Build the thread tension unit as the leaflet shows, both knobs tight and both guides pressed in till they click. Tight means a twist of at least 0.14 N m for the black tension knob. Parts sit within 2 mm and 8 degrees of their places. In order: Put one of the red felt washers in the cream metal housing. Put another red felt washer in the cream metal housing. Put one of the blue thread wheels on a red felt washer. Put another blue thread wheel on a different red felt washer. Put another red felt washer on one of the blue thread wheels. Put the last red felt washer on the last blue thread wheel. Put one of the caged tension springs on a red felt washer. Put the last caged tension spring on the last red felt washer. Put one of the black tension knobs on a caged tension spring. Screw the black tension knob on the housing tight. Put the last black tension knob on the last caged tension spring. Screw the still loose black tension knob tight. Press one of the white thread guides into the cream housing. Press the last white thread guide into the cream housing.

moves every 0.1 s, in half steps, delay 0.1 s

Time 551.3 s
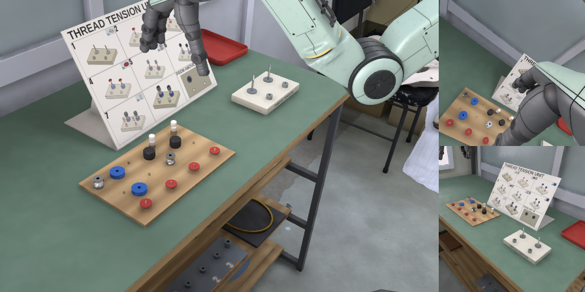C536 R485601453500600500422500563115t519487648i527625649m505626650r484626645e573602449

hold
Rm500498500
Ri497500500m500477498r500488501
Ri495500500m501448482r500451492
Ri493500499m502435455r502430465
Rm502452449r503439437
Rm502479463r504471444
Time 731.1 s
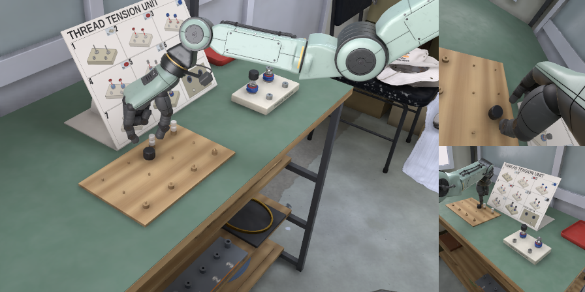C536 R467666482500600500406500466022t520528648i520585650m508553589r487549580e577605478

R505536485
R504536489
R501524494
R500510498
hold
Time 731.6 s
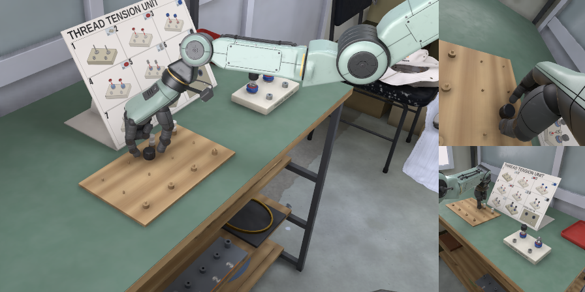C536 R468674479500600500406500466022t520528648i520585650m508553589r487549580e578606477

hold
Rt500503500i501495499
Rt500504500i501493499
Ri500494500
Rt500504500
Ri500497500
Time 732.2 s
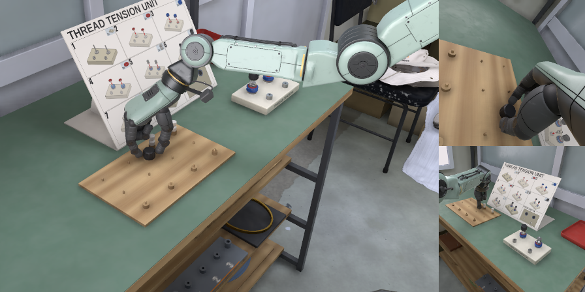C536 R468674479500600500406500466016t520531648i521579650m508553589r487549580e578606477

Rt500503500i501495500
Rt499499500i500497500
Rt500503499i500496499r500500499
R502500500t501507498i501493498m500500496r500500496
Rt501509498
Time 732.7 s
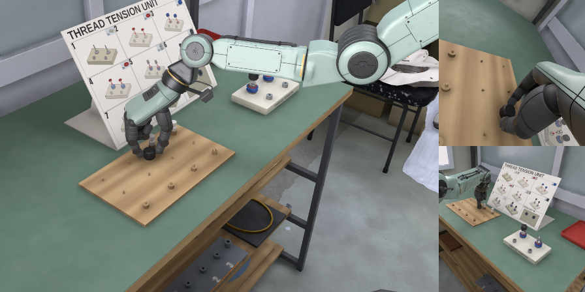C536 R468674479500600500406500466014t519532649i521577650m508553589r487549580e578606477

Rr500500496
Ri501493498m500500496r500500497
Rr500500497
Rm500500496r500500497
Rm500500496r500501497
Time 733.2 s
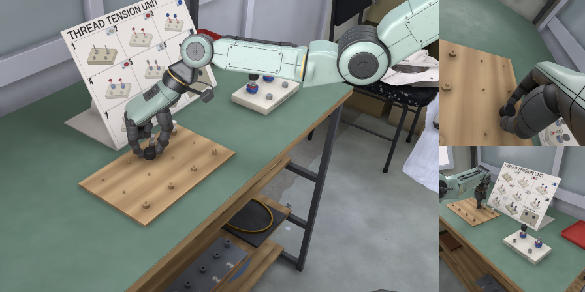C536 R468674479500600500406500466012t520533648i521576650m508553583r487549574e578607477

hold
Rm500500496r500501497
hold
Rm500501497r500501497
hold
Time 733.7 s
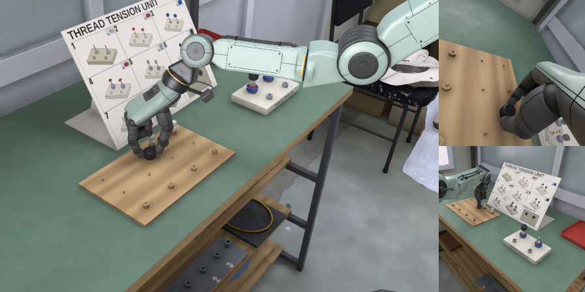C536 R468674479500600500406500466012t520533648i521576650m508553578r487550570e578607477

R500490500
R500474500
R505456505
R512438514500502500500
R525430531
